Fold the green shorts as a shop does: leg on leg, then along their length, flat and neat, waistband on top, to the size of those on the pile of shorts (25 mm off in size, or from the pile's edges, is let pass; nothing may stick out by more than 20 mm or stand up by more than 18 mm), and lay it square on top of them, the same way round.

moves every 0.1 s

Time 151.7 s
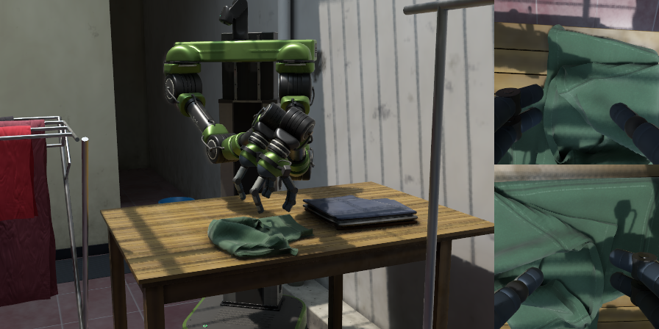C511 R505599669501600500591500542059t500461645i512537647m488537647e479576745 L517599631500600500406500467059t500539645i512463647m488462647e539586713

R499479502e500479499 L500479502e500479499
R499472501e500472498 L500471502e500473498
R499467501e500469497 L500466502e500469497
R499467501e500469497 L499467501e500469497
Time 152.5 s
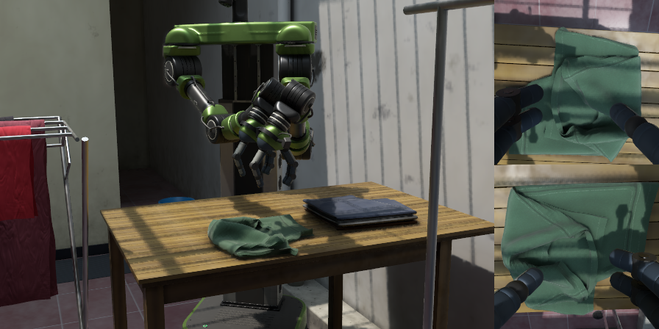C511 R504580669501600500591500542059t500461645i512537647m488537647e479559745 L517580631500600500406500467059t500539645i512463647m488462647e539568712

R500472502e500471499 L499472502e500471499
R500474501e500471499 L499474502e500472500
R499479501e499474500 L499478502e500474501
R499486501e499482500 L499485501e500481500
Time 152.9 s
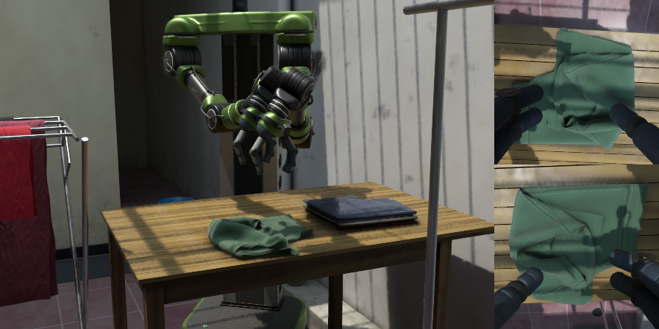C511 R505572669501600500591500542059t500461645i512537647m488537647e479549745 L517573631500600500406500467059t500539645i512463647m488462647e539559713

hold
hold
L500499501
hold
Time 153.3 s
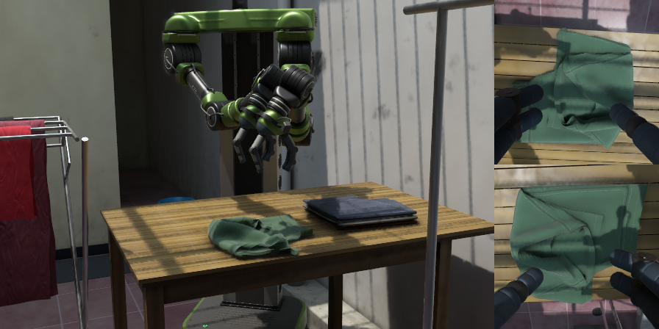C511 R505571668501600500591500542059t500461645i512537647m488537647e479548745 L517571631500600500406500467059t500539645i512463647m488462647e539557713

R499498502
hold
R499501503t500495500i500505500m500505500 L502499504500499500500t500505500i500495500m500495500
R498509504t500491500i500509500m500509500 L515501510500498500500t500509500i500491500m500492500
R498518506 L529504516500496499500
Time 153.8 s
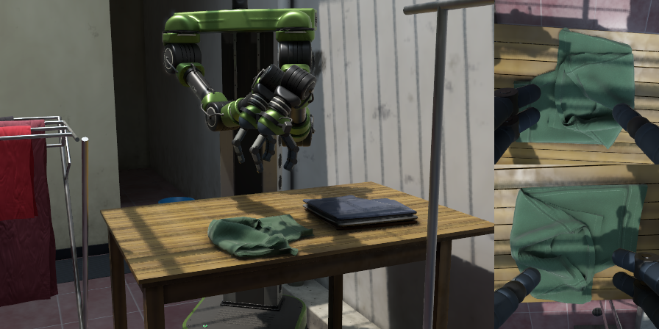C511 R505572669501600500591500542067t500457645i512541647m488542647e479548745 L519571632500600500406500466067t500543645i512459647m488458647e540558713

R499523508 L539506520500495499500
R500525509 L541507522500495500500
R501524509500501500500 L541507522501495500500
R501524510 L539507521501495500500
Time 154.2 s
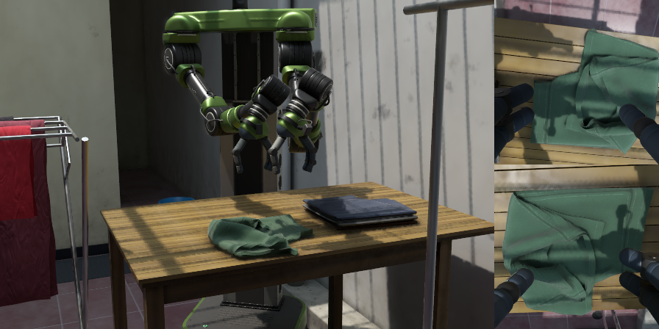C511 R505580671501600500591500542076t500453645i512546647m488546647e478553749 L532574638500600500408500461076t500547645i512454647m488454647e546564719

R502523510 L538507520500495500500
R503523510 L536507519500496500500
R504522510500501500500 L535508519500496500500
R504521511 L534507518500496499500
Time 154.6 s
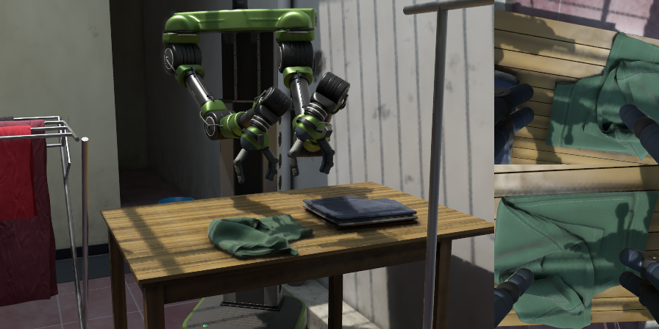C511 R506588674500600500591500541076t500453645i512546647m488546647e477557752 L545577644500600500410500456076t500547645i512454647m488454647e552569724

R504520511 L532508517500496499500
R504519511500501500500 L530508515500497499500
R505518511 L528509515500497500500
R506517511500501500500 L528509514500497500500
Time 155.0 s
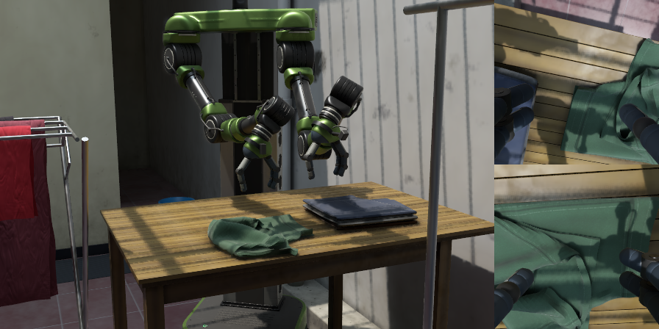C511 R507595677500600500592500540076t500453645i512546647m488546647e477560755 L555580649500600500412500453076t500547645i512454647m488454647e556572729

R508516512499501500500 L527508514500497500500
R509516513 L526508514500497500500
R511515513499502501500 L525509513500497500500
R512515513 L524509513500497500500
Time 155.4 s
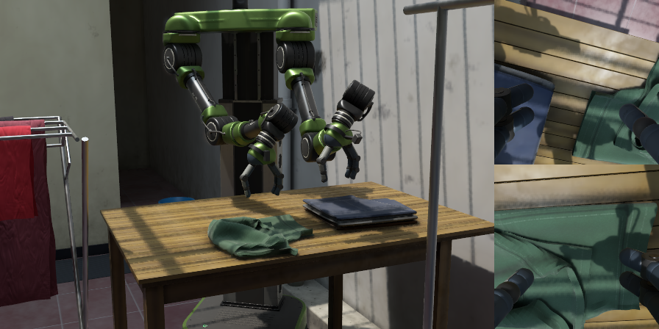C511 R511601681500600499592500539076t500453645i512546647m488546647e478562758 L566583654500600500414500449076t500547645i512454647m488454647e560574733

R514515514500502501500 L523510512
R515515515500502501500 L523509512500498499500
R516514516500502501500 L522510512500498499500
R517514517499503501500 L522510511500497499500
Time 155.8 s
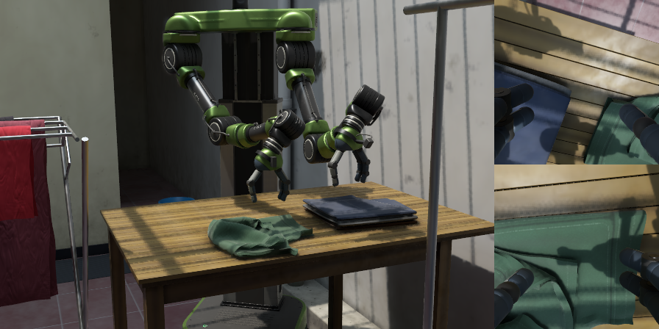C511 R516607686498600500593502536076t500453645i512546647m488546647e480563760 L574587657500600500415500447076t500547645i512454647m488454647e563576736

R519513517499503501500 L520510511
R520512517499503501500 L519510510500498500500
R521511517 L518510509500498500500
R521510517500503501500 L517510509
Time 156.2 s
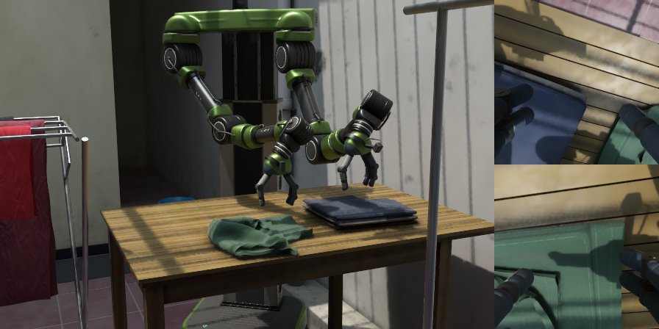C511 R523611691497600499594503533076t500453645i512546647m488546647e484562762 L581591660500600500417500445076t500547645i512454647m488454647e565577739

R522510518499503501500 L515511508
R522508517499503501500 L513510508500499500500
R515505513 L508507505
hold
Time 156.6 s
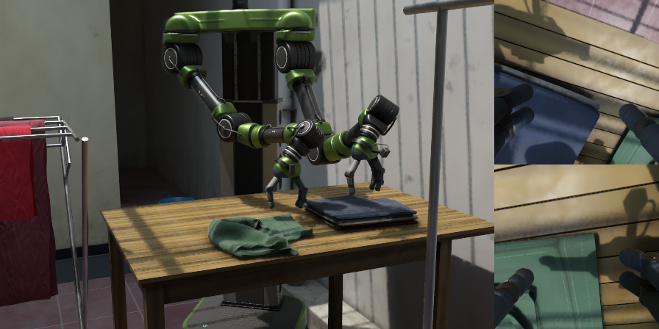C511 R530614696495600498595505530076t500453645i512546647m488546647e488560764 L585594662500600500417500444076t500547645i512454647m488454647e566578742

hold
hold
hold
hold
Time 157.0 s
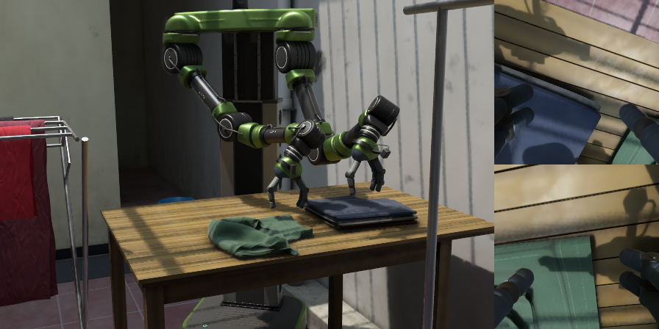C511 R531615696496600498595505530076t500453645i512546647m488546647e488560764 L586595662500600500418500443076t500547645i512454647m488454647e566578742

R500506501
R500513500500499501500
R500518500
R500518500500498501500
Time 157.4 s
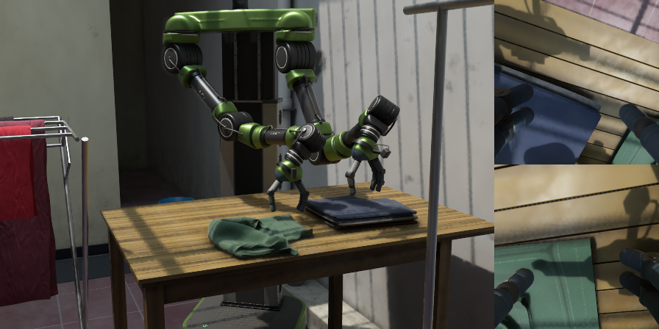C511 R531618696495600498595506531076t500453645i512546647m488546647e489559763 L586595662500600500418500443076t500547645i512454647m488454647e566578742

R499516501
R499514501
R499512501499499500500
R499510501
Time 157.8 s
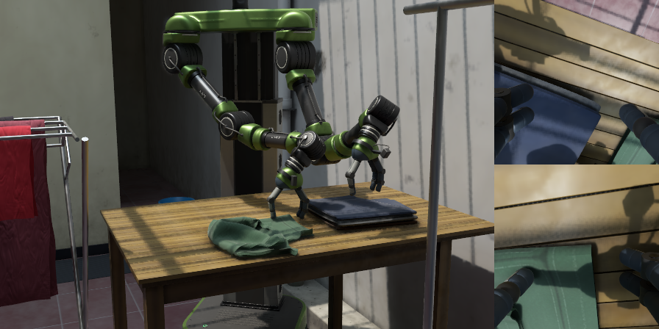C511 R531623696494600498595506532076t500453645i512546647m488546647e489558763 L586595662500600500418500443076t500547645i512454647m488454647e566578742

R500508501500499500500
R499505501
hold
R499501501
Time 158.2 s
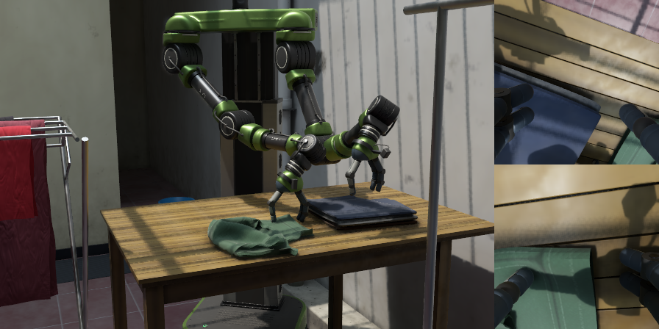C511 R531626696494600498594506533077t500452645i512546647m488546647e490558763 L586595662500600500418500443076t500547645i512454647m488454647e566578742

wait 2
L500499501
Ri500501500
R498500501t500505500i500495500m500495500
R497500501
R496500501t500505500
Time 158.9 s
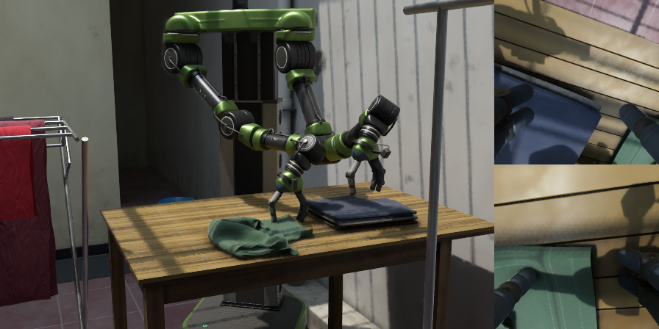C511 R531626696495600498594506533071t500455645i512543647m488544647e490558763 L586595662500600500418500443076t500547645i512454647m488454647e566578742

R495500500499500501500t500505500i500495500m500495500
R495500500t500505500i500495500m500495500
R495500500t500505500i500495500m500495500
R495500500499500501500t500505500i500495500m500495500
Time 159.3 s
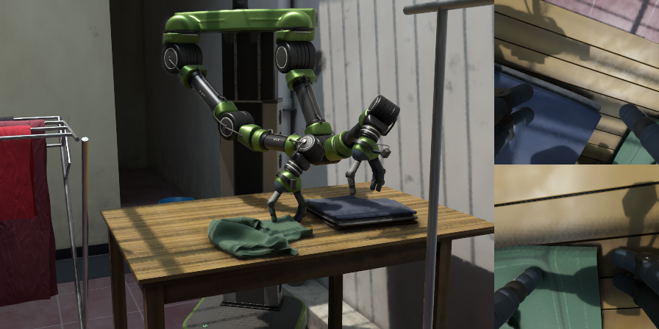C511 R530626695494600498594506533062t500460645i512539647m488539647e489559763 L586595662500600500418500443076t500547645i512454647m488454647e566578742

R495500500t500505500i500495500m500495500
R495500500499500502500t500505500i500495500m500495500
R495500500t500505500i500495500m500495500
R495500500499500502500t500505500i500495500m500495500
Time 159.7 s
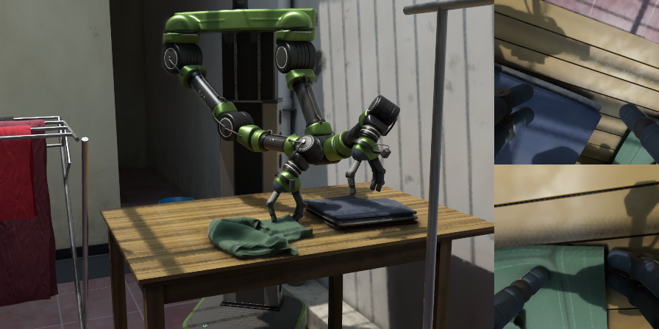C511 R529626695493600497594508533052t500466645i512535647m488534647e489559763 L586595662500600500418500443076t500547645i512454647m488454647e566578742

R495500500499500502500t500505500i500495500m500495500
R495500500t500505500i500495500m500495500
R495500500499500502500t500505500i500495500m500495500
R495500500499500502500t500505500i500495500m500495500
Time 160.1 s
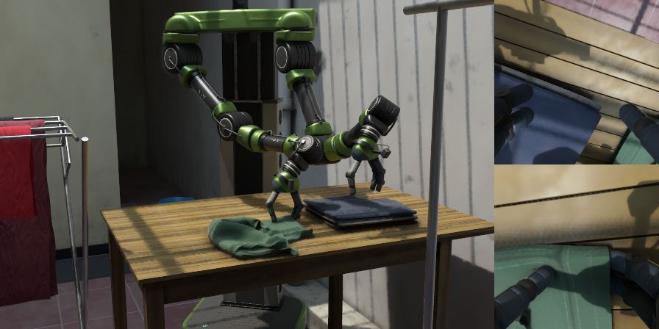C511 R527626694491600496594510533042t500471645i512530646m488529647e488559763 L586595662500600500418500443076t500547645i512454647m488454647e566578742

R495500500499500502500t500505500i500495500m500495500
R495500500499500502500t500505500i500495500m500495500
R495500500499500502500t500505500i500495500m500495500
R495500500499500503500t500505500i500495500m500495500
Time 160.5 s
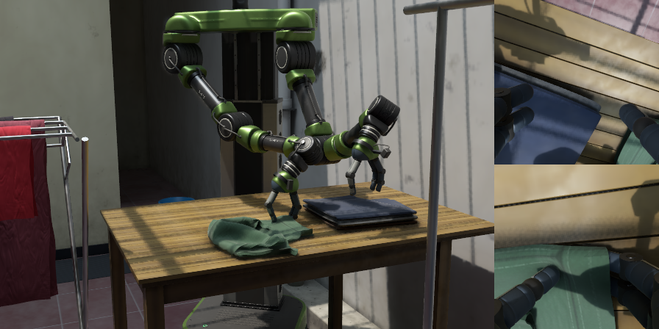C511 R526626694489599495594512533031t500477646i512525646m488524647e488559763 L586595662500600500418500443076t500547645i512454647m488454647e566578742

R495500500t500505500i500495500m500495500
R495500500499500503500t500505500i500495500m500495500
R495500500t500505500i500495500m500495500
R495500500499500502500t500506500i500495500m500495500
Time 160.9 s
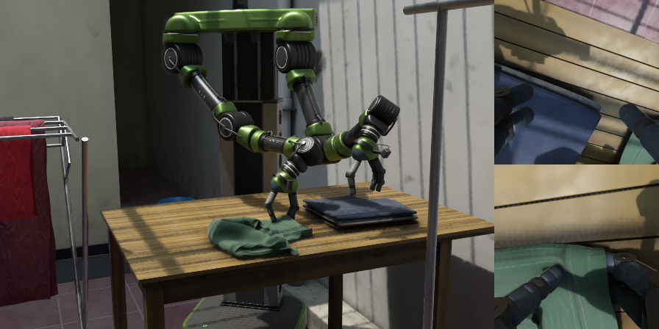C511 R525626694486599495593515533021t500482646i512520646m488519647e488559763 L586595662500600500418500443076t500547645i512454647m488454647e566578742

R496500500499500502500t500506500i500495500m500495500
R496500500499500502500t500506500i500495500m500495500
R496500500499499503500t500506499i500495500m500495500
R496501500t500507499i500495500m500494500
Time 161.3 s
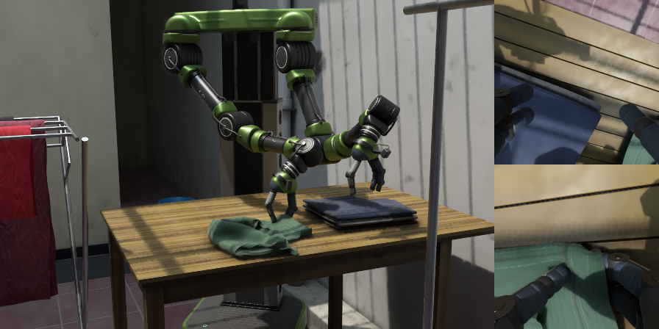C511 R524626693484598494593517532012t500487646i512516647m488515647e489559763 L586595662500600500418500443076t500547645i512454647m488454647e566578742

Rt500507499i500495500m500494499
Ri500494500m500493500
Rt500501499m500493499
R498501501i500493499m500493499
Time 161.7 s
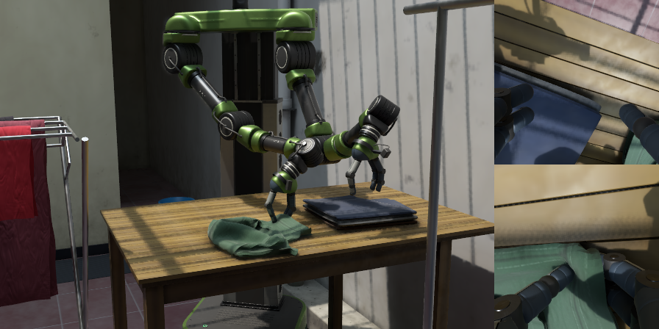C511 R523626693483598493593519533007t500489647i512513648m488512648e489558763 L586595662500600500418500443076t500547645i512454647m488454647e566578742

Ri500493499m500492499
Ri500493499m500492499
Ri500493499m500492499
Rt500503499i500492499m500496498
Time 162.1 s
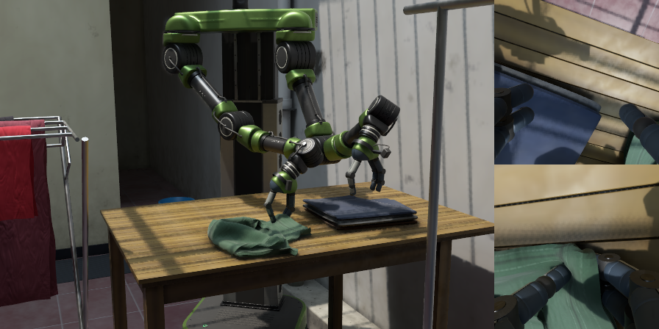C511 R523626693482598493593519533005t500486647i512510648m488508648e489558763 L586595662500600500418500443076t500547645i512454647m488454647e566578742

Ri500492499
Rt500507497i500495497m500493497
Rt500513494i500491495m500488495
Rt500518491i500487493m500484493
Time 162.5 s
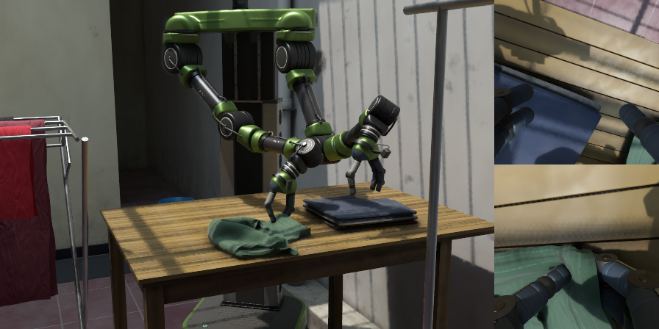C511 R523626693482598493592519533002t500487646i512507647m488506647e489558763 L586595662500600500418500443076t500547645i512454647m488454647e566578742

R498498501500500496500t500519491i500486493 L498499501
R498496502500500493500m500485493 L496499501500501500500
R497494502500500490500t500517492 L494499501
R497494502500500489500 L492498501500502500500
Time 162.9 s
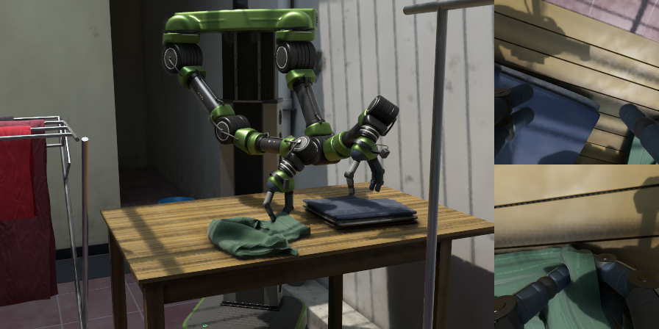C511 R523625693490599493594512533000t500488645i512507647m488505647e486562764 L585595662500600500417500444076t500547645i512454647m488454647e566578741

R497494501500500488500i500487494 L490499501500502500500
R497494501500500489500 L489499501500503500500
R498495501500500489500 L487500501500503500500
R498496502500500489500 L485501501500503500500
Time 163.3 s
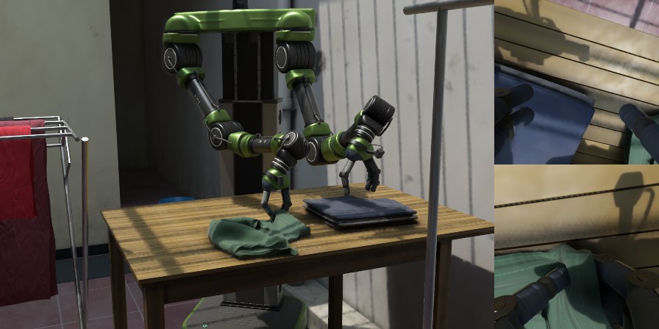C511 R522624693503600494594499533000t500489645i512507646m488505647e480568767 L581595662500600500415500447076t500547645i512454647m488454647e565579742

R498496501500500489500 L481503501500503500500
R497497501500500488500 L478504501499504501500
R498496501500499487500 L475505501499504501500
R497498502500499487500 L474506501499504502500
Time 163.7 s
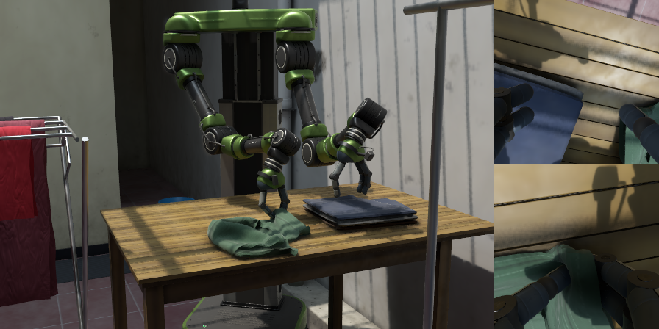C511 R522623693517598494593486533000t500489645i512507647m488505647e475572769 L574597662500600500413499450076t500547645i512454647m488454647e562580743

R497498502500500488500 L472508501499505502500
R498498502500500489500 L472509501499505502500
R498498501500500491500 L473509501499505501500
R499498501500500493500t500516493 L475508501500504501500
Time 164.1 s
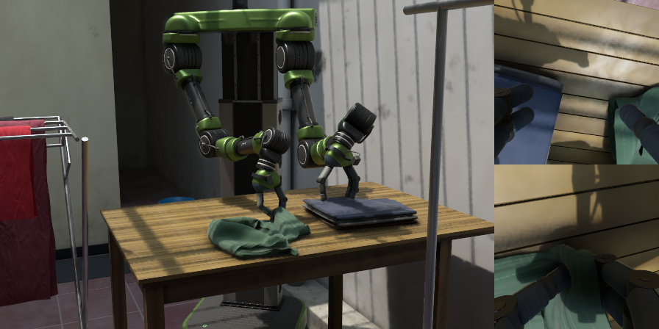C511 R522622693529595494591474533000t500489645i512507647m488505647e470576771 L565600662498600499411497455076t500547645i512454647m488454647e558582745

R499499501 L477509502500504501500
L478509502500504501500
L479509502499504501500
L480509501
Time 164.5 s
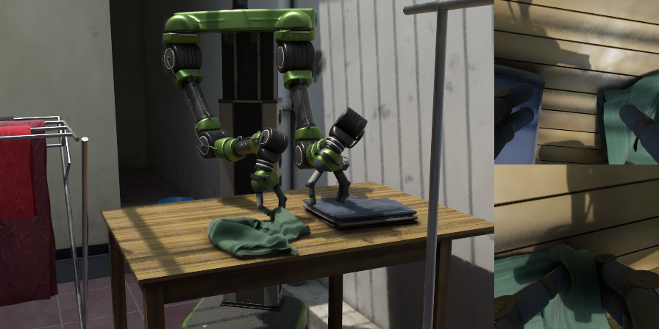C511 R522622693532595494590472533000t500489645i512507647m488505647e469576772 L558603662497600499409496460076t500547645i512454647m488454647e555583746

L481510501499503500500
L481511501499503500500
L481511501499504501500
L482511502500504501500
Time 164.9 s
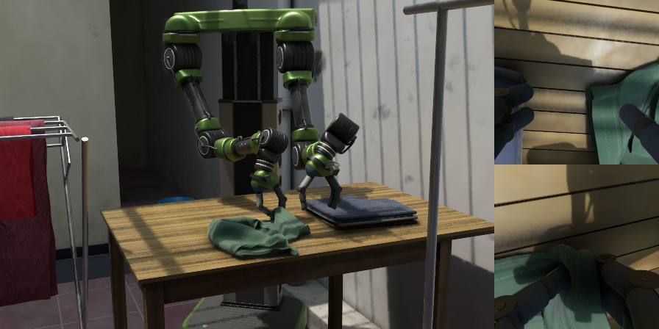C511 R522622693531595494590472533000t500489645i512507647m488505647e469576772 L551607662496600498407496463076t500547645i512454647m488454647e553584748

L482511502500504501500
L483512501500503500500
L483512501499503500500
L484512501499503500500
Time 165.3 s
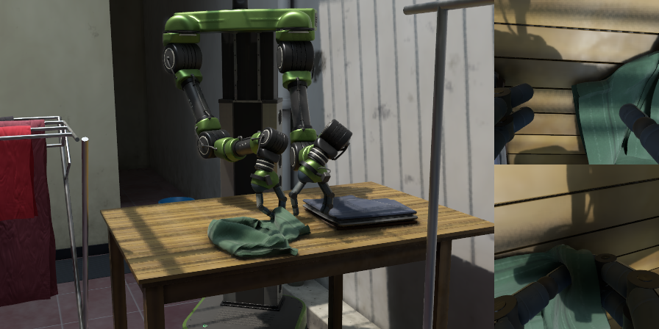C511 R522622693531595494590472533000t500489645i512507647m488505647e469576772 L546611663496600499406496466076t500547645i512454647m488454647e551585750

L489508502
L494504501
hold
hold
hold
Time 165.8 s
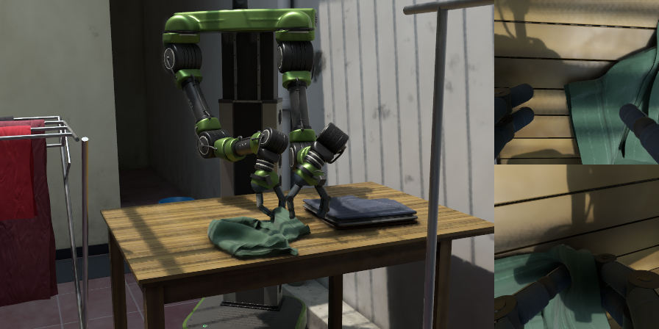C511 R522622693531595494590472533000t500489645i512507647m488505647e469576771 L544614663496600498405495468076t500547645i512454647m488454647e550585751

L499506504500501500500
L498514506500502500500
L497520508
L497520508500502500500
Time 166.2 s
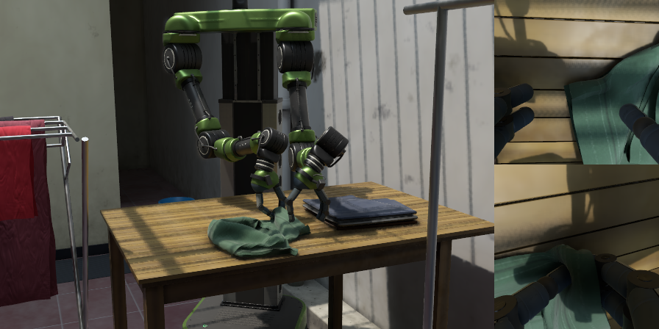C511 R522622693531595494590472533000t500489645i512507647m488505647e469576771 L543617664495600498405495470076t500547645i512454647m488454647e550586752

L497518507500502500500
L498516507500502500500
L498514506499502501500
L498511505
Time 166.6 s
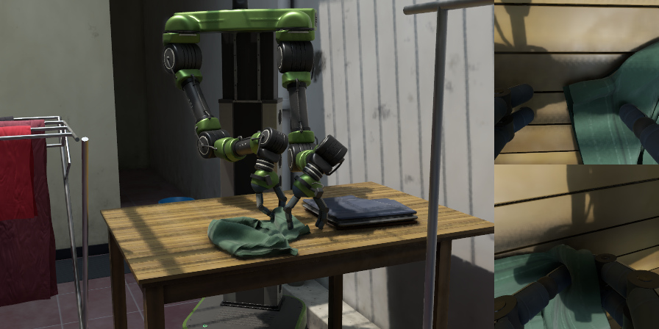C511 R522622693531595494590472533000t500489645i512507647m488505647e469576771 L543624666495600498404495472076t500547645i512454647m488454647e549587755

L499508504499501500500
L499505503500501500500
L499503503
hold
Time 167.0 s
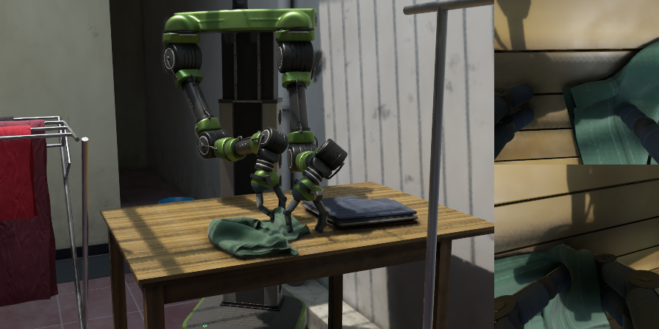C511 R522622693531595494590472533000t500489645i512507647m488505647e469576771 L542626667495600498404494473076t500547645i512454647m488454647e549588757

hold
L498500501t500495500i500504500m500504500
L497500500i500505500m500505500
L496499500t500495500i500505500
L496499500499500501500t500495500i500505500m500505500
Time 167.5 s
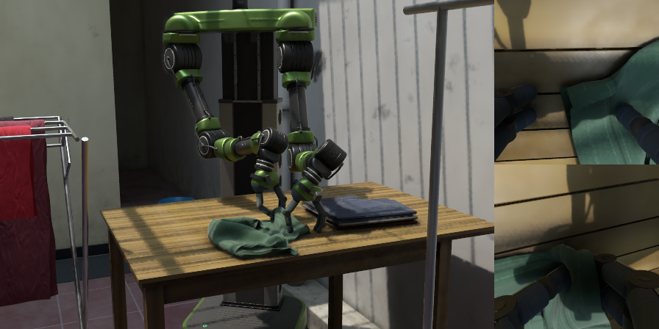C511 R522622693531595494590472533000t500489645i512507647m488505647e469576771 L542626667495600498404494473068t500543645i512458647m488457647e549588756

L495499500t500495500i500505500m500505500
L496499500t500495500i500505500m500505500
L496499500499500501500t500495500i500505500m500505500
L496499500t500495500i500505500m500505500
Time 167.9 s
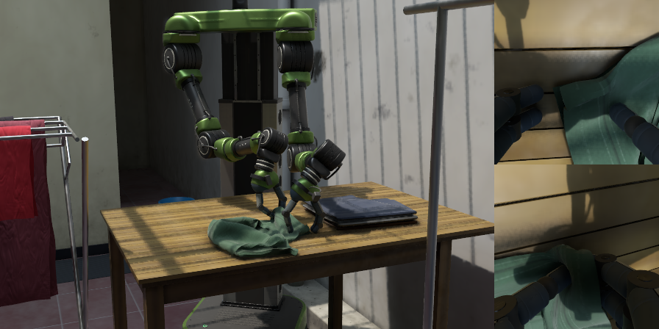C511 R522622693531595494590472533000t500489645i512507647m488505647e469576771 L540626666494600497404493473057t500537645i512463647m488462646e549588757

L495499500499500502500t500495500i500505500m500505500
L495499500t500495500i500505500m500505500
L496500500t500495500i500505500m500505500
L496500500500500501500t500495500i500505500m500505500
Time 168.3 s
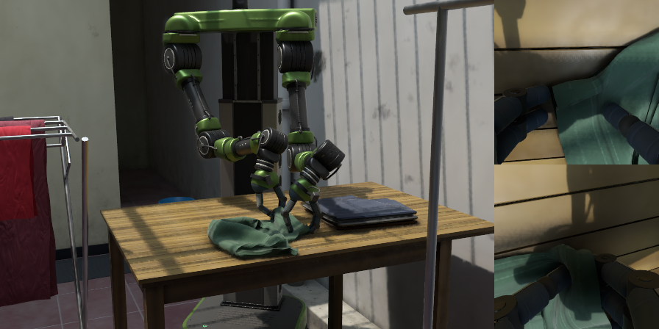C511 R522622693531595494590472533000t500489645i512507647m488505647e469576771 L539626666492600497404491473046t500532645i512469647m488468646e548588757

L496499500499500502500t500495500i500505500m500505500
L495499500t500495500i500505500m500505500
L496499500499500502500t500495500i500505500m500505500
L496500500499500502500t500495500i500505500m500505500
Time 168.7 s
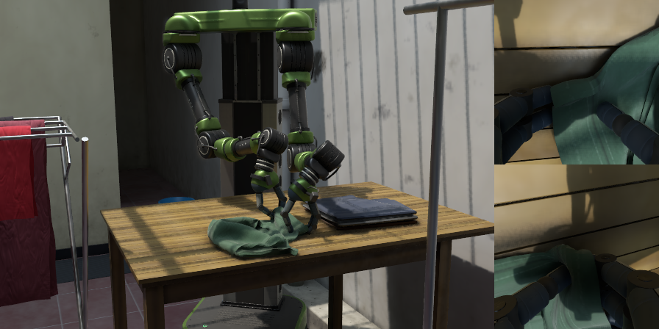C511 R522622693531595494590472533000t500489645i512507647m488505647e469576771 L538626665490599496404489473035t500526645i512474647m488473646e548588757

L496500500499500502500t500495500i500505500m500505500
L496500500499500502500t500495500i500506500m500505500
L495500500499500502500t500495500i500506500m500505500
L495500500499500502500t500495500i500506500m500505500
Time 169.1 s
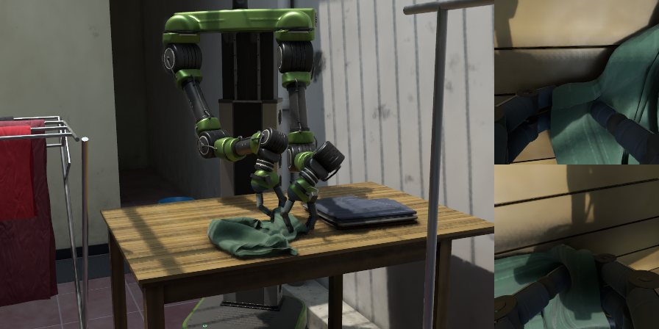C511 R522622693531595494590472533000t500489645i512507647m488505647e469576771 L537626665488599495404487473025t500520646i512478647m488478647e548588757

L495500500499500502500t500495500i500506500m500505500
L495500500499500502500t500495500i500506500m500505500
L496500500499500502500t500494500i500506500m500505500
L496500500499500502500t500494500i500507499m500505500
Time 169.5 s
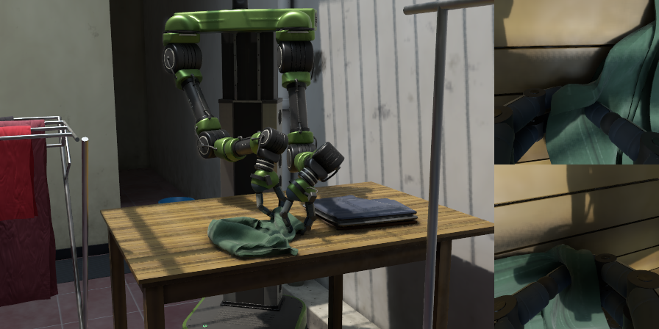C511 R522622693531595494590472533000t500489645i512507647m488505647e469576771 L535626665486599494405484473015t500515646i512484647m488483647e548588757

L496500500499500503500t500494500i500507499m500506500
L496501500t500494499i500507499
Lt500493499i500507499m500506499
L498501501t500498499i500507499m500507499
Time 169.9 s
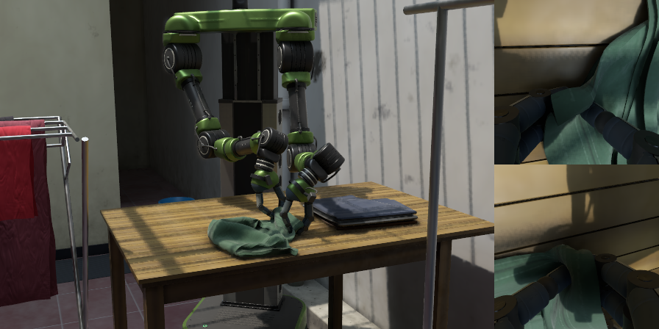C511 R522622693531595494590472533000t500489645i512507647m488505647e469576771 L534626664483598493405482474007t500511646i512487648m488486647e548588757

Li500503499
Lm500507499
Lm500507499
Lt500498499m500507499
Lt500493497i500507497m500506497
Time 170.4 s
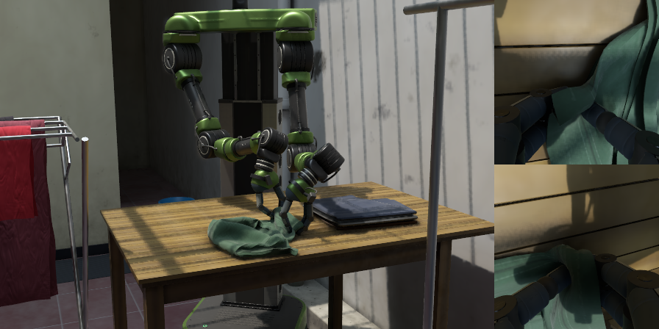C511 R522622693531595494590472533000t500489645i512507647m488505647e469576771 L534626665483598493405482474006t500513646i512488648m488490648e548588758

Lt500487494i500512495m500510495
Lt500482491i500515493m500514493
Lt500483492i500514494m500513494
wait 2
R499496501 L499495500501499499500
